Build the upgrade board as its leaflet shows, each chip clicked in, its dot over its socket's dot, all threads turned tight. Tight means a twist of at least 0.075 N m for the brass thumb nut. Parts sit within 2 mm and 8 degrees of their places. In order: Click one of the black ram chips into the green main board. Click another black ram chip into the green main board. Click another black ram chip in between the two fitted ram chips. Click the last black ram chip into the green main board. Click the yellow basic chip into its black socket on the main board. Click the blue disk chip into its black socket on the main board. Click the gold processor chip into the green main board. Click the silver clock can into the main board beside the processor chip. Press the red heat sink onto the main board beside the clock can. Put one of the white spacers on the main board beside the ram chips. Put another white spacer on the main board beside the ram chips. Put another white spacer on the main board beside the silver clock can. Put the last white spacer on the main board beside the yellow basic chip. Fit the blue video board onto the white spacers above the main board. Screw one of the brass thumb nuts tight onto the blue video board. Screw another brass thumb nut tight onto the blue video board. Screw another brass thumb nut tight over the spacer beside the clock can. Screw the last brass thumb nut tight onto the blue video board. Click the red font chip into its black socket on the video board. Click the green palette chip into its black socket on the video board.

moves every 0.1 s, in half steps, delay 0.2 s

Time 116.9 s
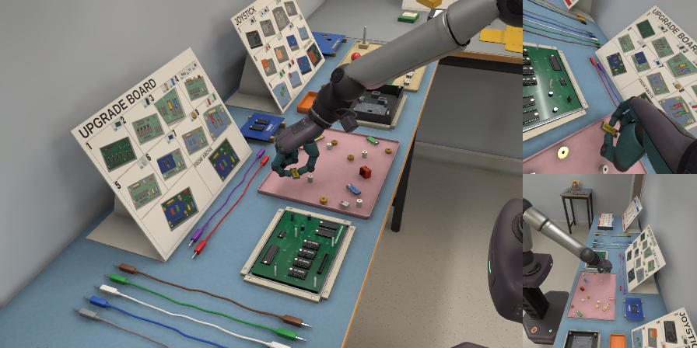C535 R514657479499600501403499476004t518533606i518560608m507545563r490542556l478541551e602554453

R524484434500450500500
R524488434498450500500
R524492436498450500500
R524496436498450500500
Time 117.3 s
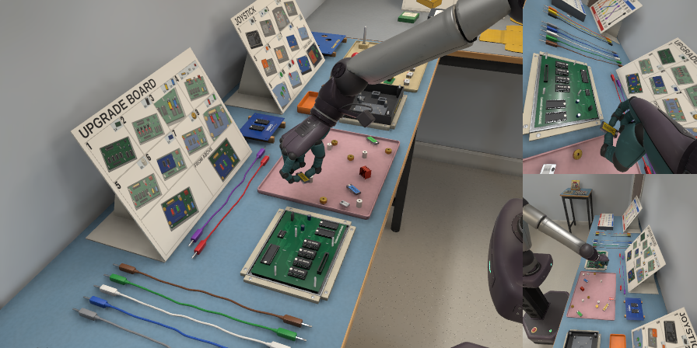C535 R517654469500600501413500450004t518533606i518560608m507545563r490542556l478541551e604553451

R524502436500450500500
R524508434500450500500
R524514436500450500500
R524520436500450500500
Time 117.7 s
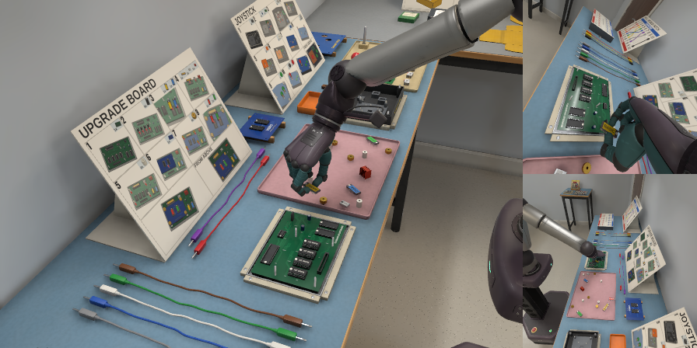C535 R521654459499600501431500428004t518533606i518560608m507545563r490542556l478541551e604553451

R522526441500454500500
R521534445500458500500
R515544457498468500500
R512550469498476498500
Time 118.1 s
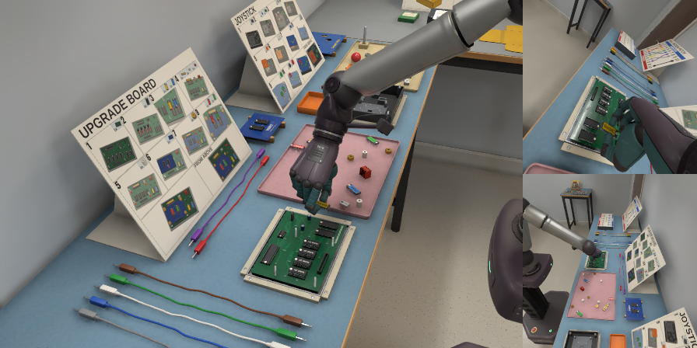C535 R524659448499600501454500411004t518533606i518560608m507545563r490542556l478541551e602554452

R509544483
R505534492500492500500
hold
hold
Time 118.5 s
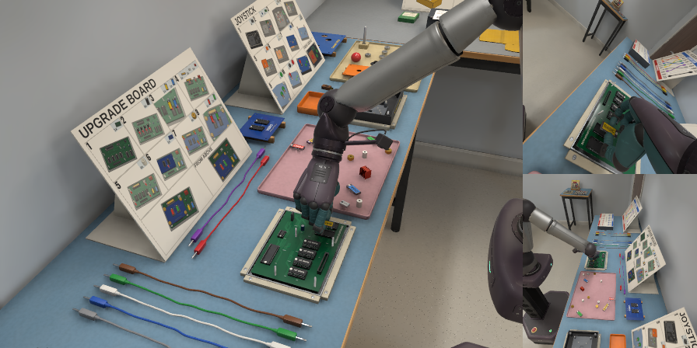C535 R525666445500600500462500408004t518533606i518560608m507545563r490542556l478541551e597557454

hold
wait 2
R502500502500502500500
R502502504500506500500
hold
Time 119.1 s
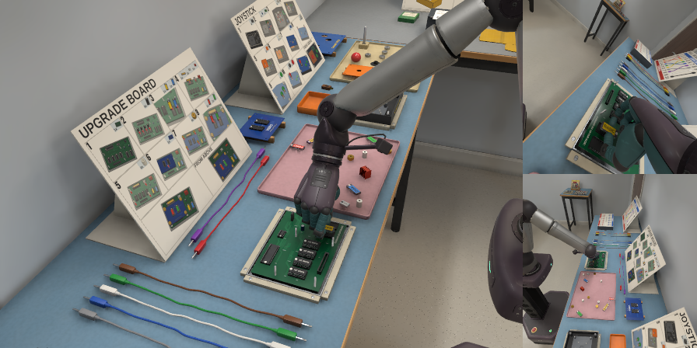C535 R525667445500600500462500408004t518533606i518560608m507545563r490542556l478541551e597557455

R504504502500506500500
hold
R502504500
R502504500
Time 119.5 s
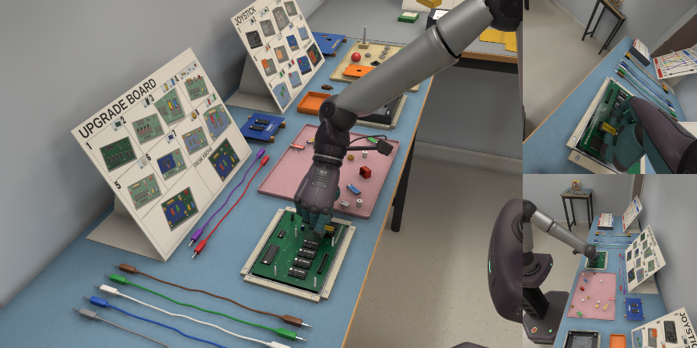C535 R526668445500600500459500409004t518533606i518560608m507545563r490542556l478541551e597557455

R502504500
hold
R502502500
hold
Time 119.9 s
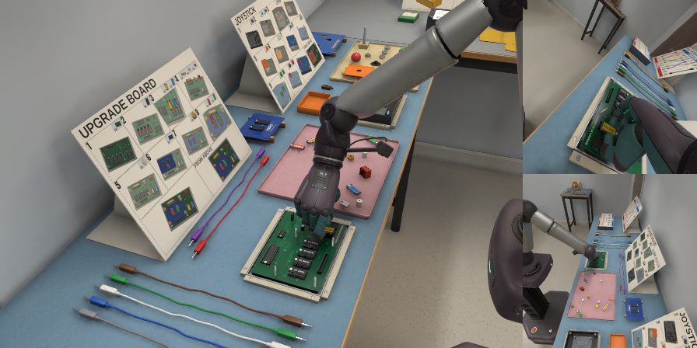C535 R526668445500600500459500409004t518533606i518560608m507545563r490542556l478541551e597557455

hold
hold
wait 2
Rt500502499i500497498
Rt500501500i500499500
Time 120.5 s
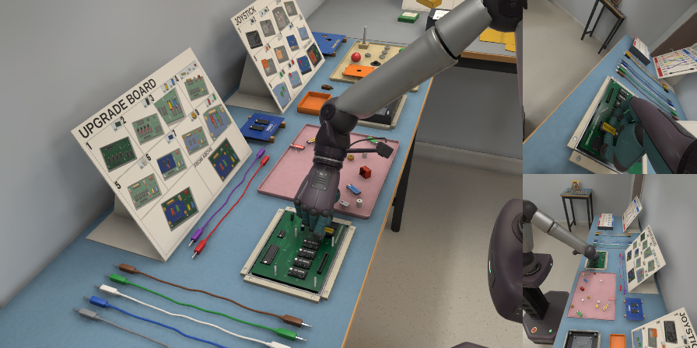C535 R526668445500600500459500409004t518533606i518560608m507545563r490542556l478541551e596557455

Rt500498500i500502500
Rt500496500i500504500
hold
Rt500498500
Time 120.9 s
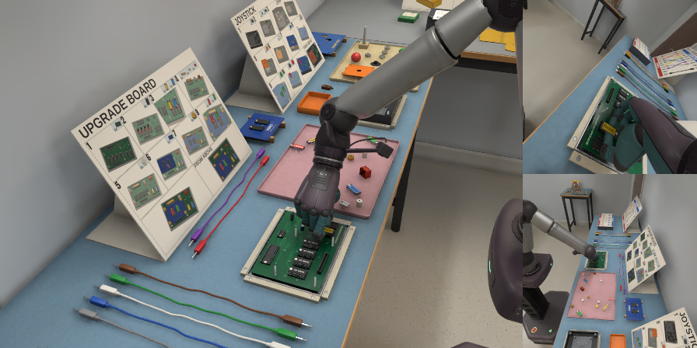C535 R526668445500600500459500409007t518531606i518561608m507545563r490542556l478541551e596557455

R502496500
R502488500
R502484500i499502501
R502482500i500502500m500499502r500499502l500499501
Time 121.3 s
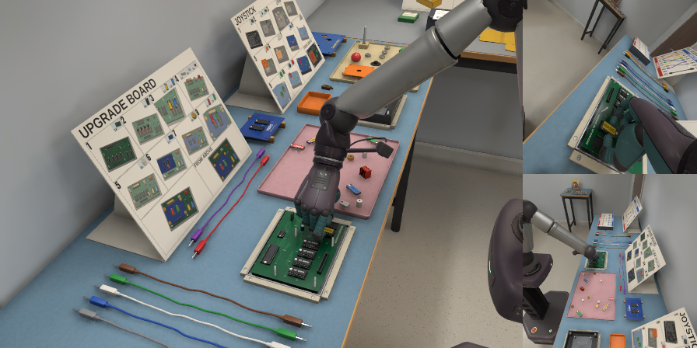C535 R526668445500600500459500409010t518529606i518564608m507545563r490542556l478541551e597557455

Ri500501500m500499506r500499504l500499503
R502492500
R502494500m500500506r500499506l501499506
R504492500m500500506r500499505
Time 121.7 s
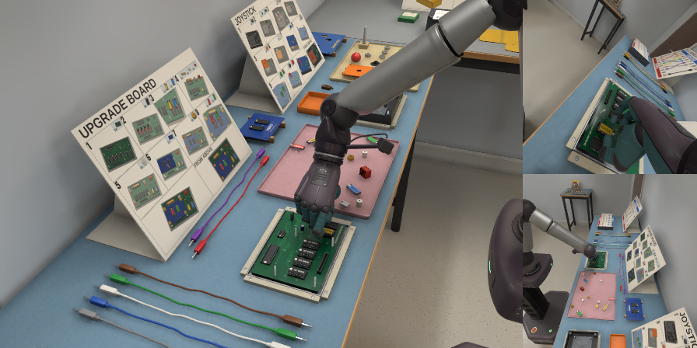C535 R526666445500600500459500409010t518529606i518565608m507543568r490541559l478540553e598557454

R504492500
Rr500500502l500500502
Rr500500502l500500502
hold
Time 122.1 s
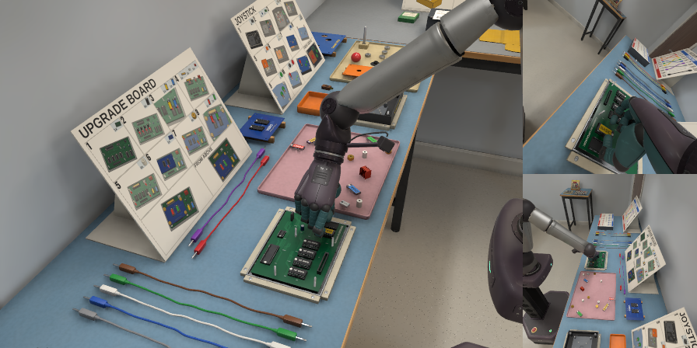C535 R526665445500600500459500409010t518529606i518565608m507543574r490540565l479539559e598556454

Rt500505500i500495500
hold
Ri500495500
Ri501495500
Rt500501500i501495500
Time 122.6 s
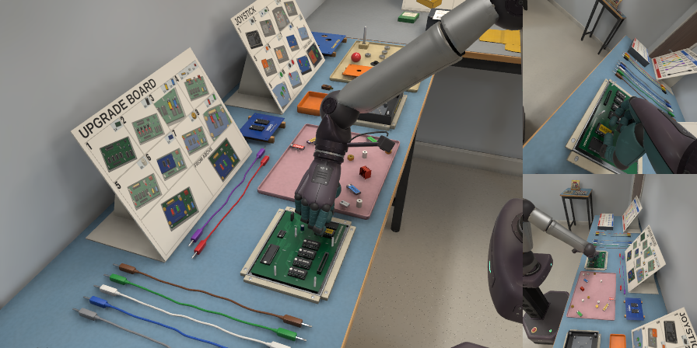C535 R526665445500600500459500409003t518534606i518560608m507543574r490540566l479539560e598556454

Rt500499500i501495500
Rt500496500i501495500
Ri500495500
Rt500503499i500498499l500500499
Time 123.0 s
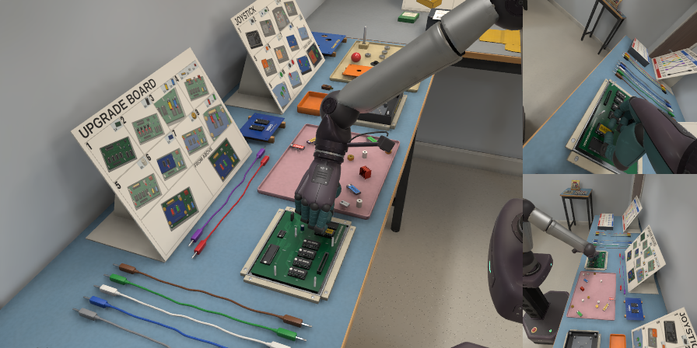C535 R526665445500600500459500409001t518533606i519555608m507543574r490540566l479539560e598556454

Rt500503500i500498499l501500500
Rt500505500i500499500
Rt500504500
R502500500t500505500
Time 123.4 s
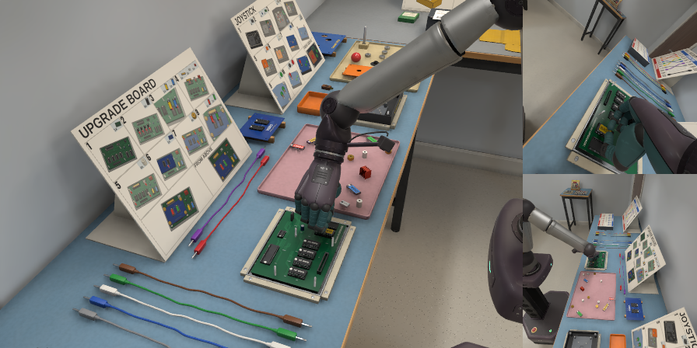C535 R526665445500600500459500409000t518535606i519552608m507543574r490540566l479539560e598556454

R502504500
R502508500t500504500
R502510500t500504500
R502508500t500500499i501498499
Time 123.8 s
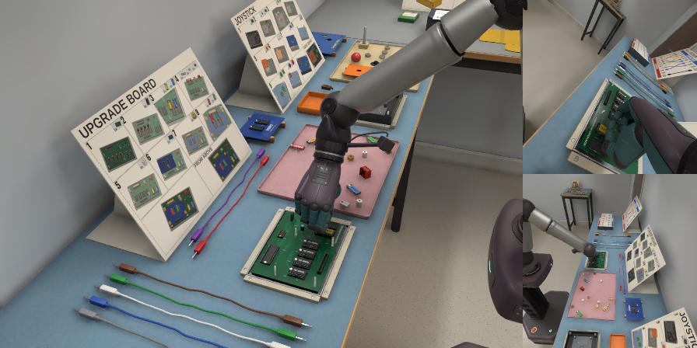C535 R526666445500600500459500409000t518539607i519552608m507543574r490540566l479539560e598556454

R500504500t500502499i501497498m500500499r500500498l500500498
R500502498m500500497r500500497
R502500496t500502499i500497498l500500497
R506500498m500500497r500500497
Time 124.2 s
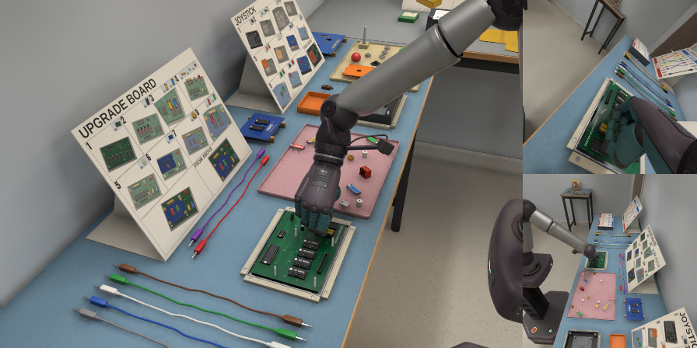C535 R526667444500600500459500409000t518540606i520551608m507544572r490540564l479539558e597557455

R508498502m500500497r500501498l500501498
R508498505
R502498508r500501499l500501499
R498498506l500500499
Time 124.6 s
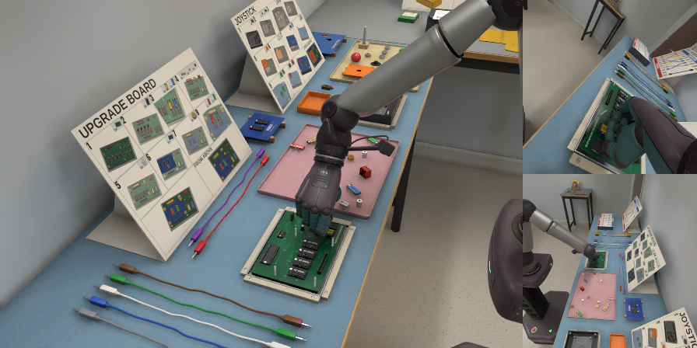C535 R526667445500600500459500409000t517539606i519551608m507544569r490541561l479540556e598557454

R494500502
hold
R502500498i500498499
R504500498
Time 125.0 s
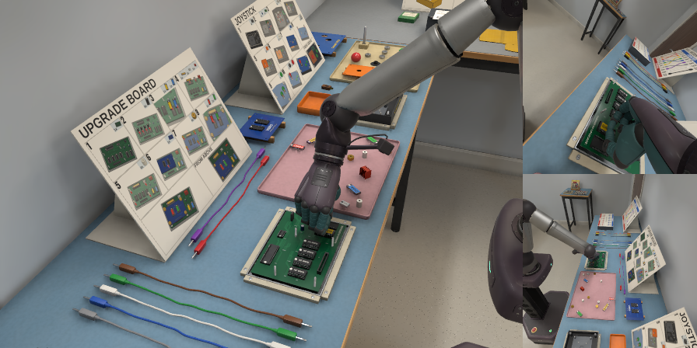C535 R525667445500600500459500409000t517539606i519551608m507544569r490541561l479540555e597557455

R506502498
R504506500
R504510500
R502514500t501505497i501496497m500500499r499501499
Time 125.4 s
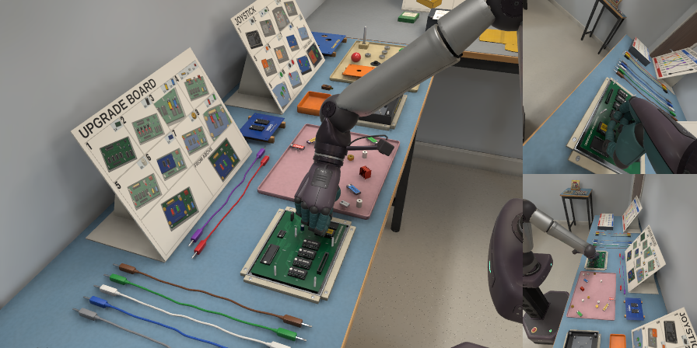C535 R526667445500600500459500409000t517539606i519551607m507544569r490541561l479540555e597557455

R504518500t501507497i501494497m500500497r499501498l500501498
R504518500r500500497
Rm500500497r500501497
Rm500501497l500501498
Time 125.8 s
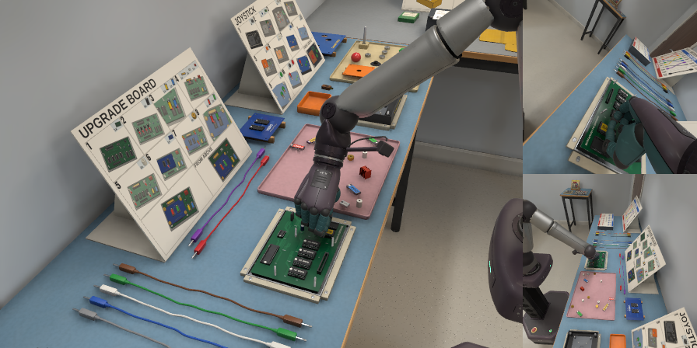C535 R526668445499600500459500409000t518540605i520550606m507544566r490542559l478541553e597557455

Rr500501498
Rr500501498
Rl500500499
hold
R504516500
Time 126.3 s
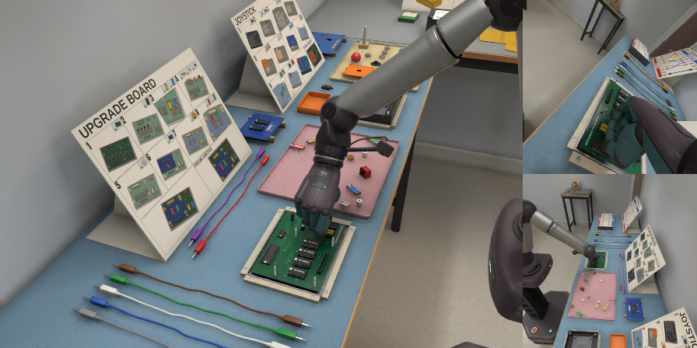C535 R526668445499600500459499409000t518540605i520550606m507545563r490543556l478542551e597557455

hold
R504512500
R504502500
R504488502
R506470504500506500500
R508456507500512500500t501505498i501496498
R511452513500522500500t499496500i499506500m500500502r500498502l501500501
R513458519500532500500t498484502i497520501m499500506r500498506l501499504
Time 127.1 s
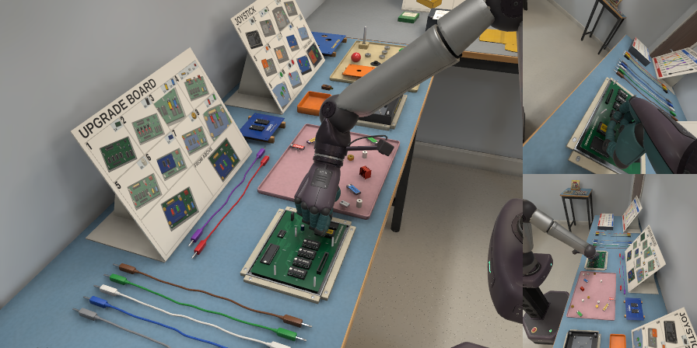C535 R526664445500600500457500410000t518540606i520550607m507545563r490543556l478542551e599556454

R516466525500540500500t498479502i497526500m500497509l501498508
R518472527500546500500t498484500i497521500m500499508r500499505l501498507
R518476529500548500500t499489500m500500506
R518480529500548500500t500495499r500500502
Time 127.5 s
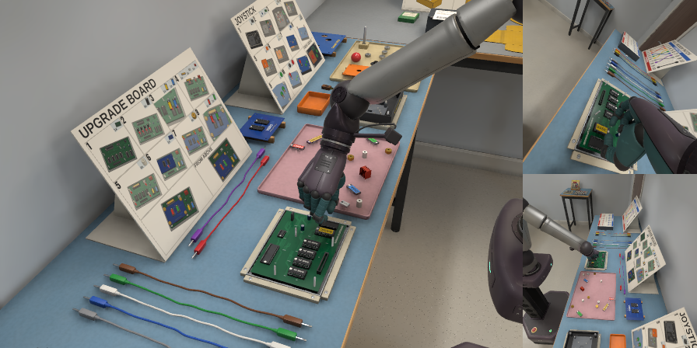C535 R528659448500600500442500418018t516524608i517571608m506543570r490541561l479540556e607552450

R518484529500548500500r500500502
R518486529500550500500t501499499r500500502
R520488529500550500500r500500502
R520490529500550500500
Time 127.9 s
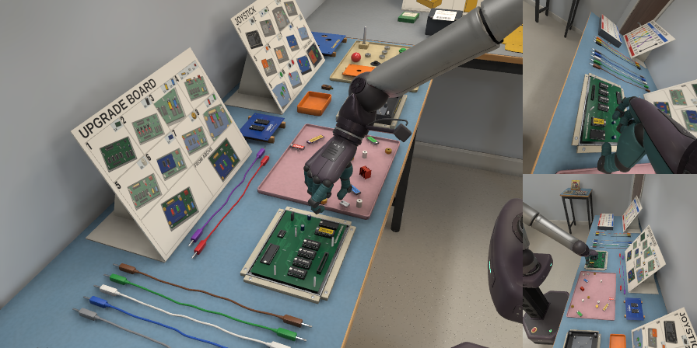C535 R531656453500600500420500440029t516517607i516577608m506544575r490540564l479539559e614549445

R518492529502548500500r500500501
R518492529502548500500
R518494529500548500500
R518494529500548500500
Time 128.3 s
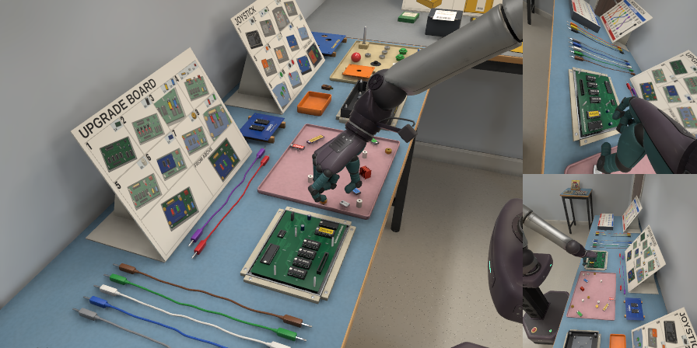C535 R533654457500600500408500461029t516517607i516577608m506544575r490540566l479539559e619548441

R518496527500548500500
R518496529500550500500
R518498529502550500500
R520500529502550500500
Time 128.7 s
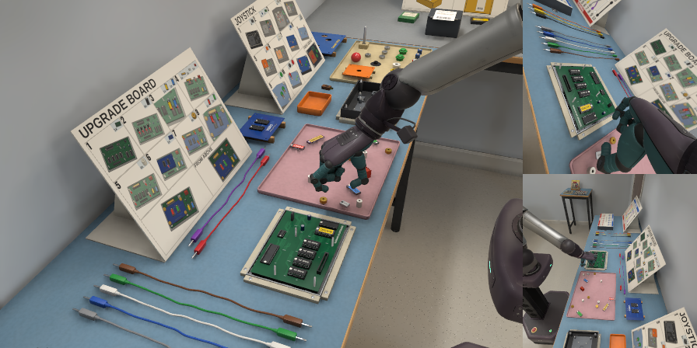C535 R536654462500600500400500490029t516517607i516577608m506544575r490540566l479539559e624547437

R518500529502548500500
R520502529500548500500
R518502529500548500500
R518504529500550500500
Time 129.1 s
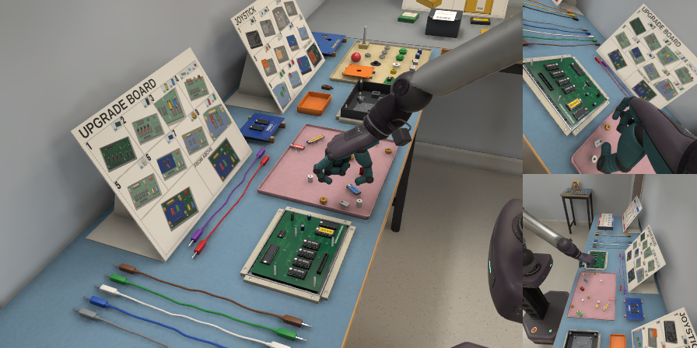C535 R538654466501600500401501515029t516517607i516577608m506544575r490540566l479539559e627547434

R518504529500550500500
R518506529500550502500
R518506529500550502500
R516508529500550502500
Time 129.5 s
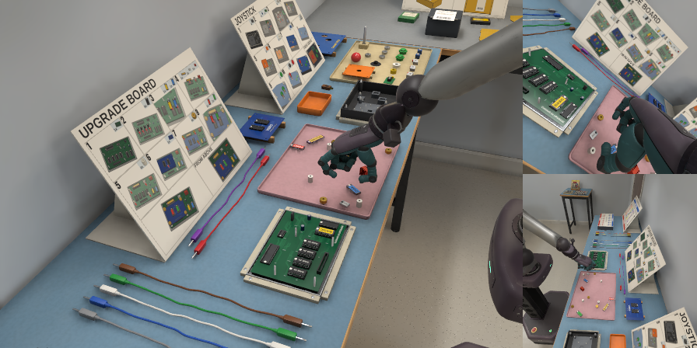C535 R541655471501600500409501541029t516517607i516577608m506544575r490540566l479539559e629546433

R516510531500550500500
R516512531502550500500
R518516533502550500500
R516518531502548500500
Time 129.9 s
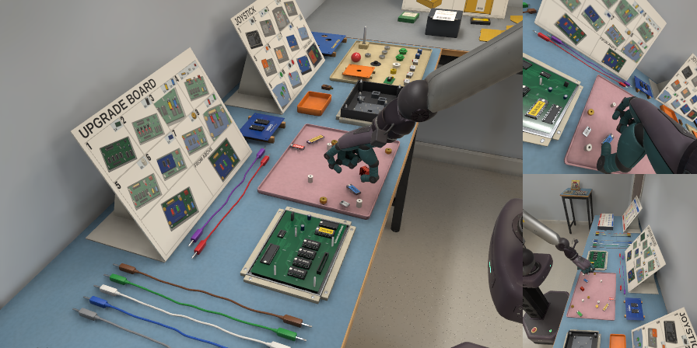C535 R544656476500600499425501566029t516517607i516577608m506544575r490540566l479539559e627547433

R516522529502546502500
R513526523502538502500
R511532517500530500500
R509536511500520500500
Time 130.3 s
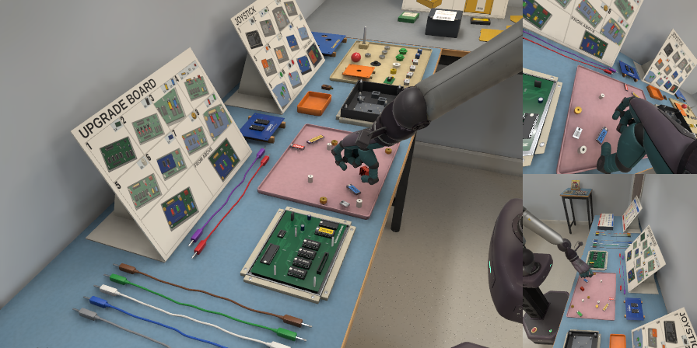C535 R546660480500600500444500583029t516517607i516577608m506544575r490540566l479539559e622547433

R504530508500512500500
R504522504
R502512502
hold
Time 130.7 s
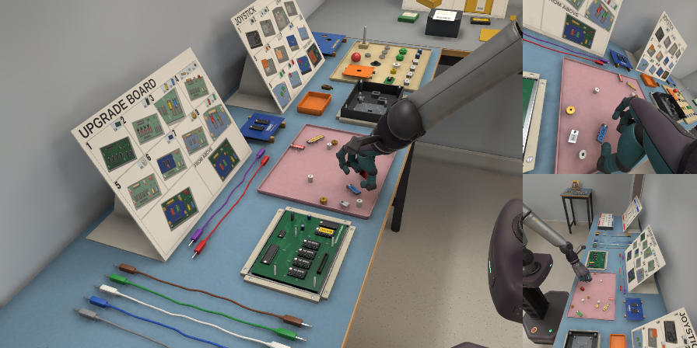C535 R547665482500600500452500588029t516517607i516577608m506544575r490540566l479539559e617548434

hold
hold
hold
R502502500
